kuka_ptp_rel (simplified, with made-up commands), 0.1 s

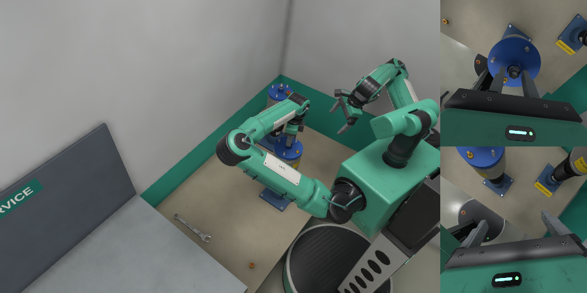R joints 97 36 -58 138 -77 100 42, 363 -92 1099, 26 23 -94, 87 -48 12, 110. L joints 129 35 -108 123 -61 80 117, 424 115 1053, 0 2 -100, 61 -79 -2, 34. Torso joints 557. Base. Camera -193 844 2091, 56 -34 -76, -55 -83 -4

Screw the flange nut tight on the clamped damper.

L: PTP_REL {A1 0.24, A2 -0.18, A3 -0.26, A4 -0.09, A5 0.25, A6 -0.12, A7 2.34}
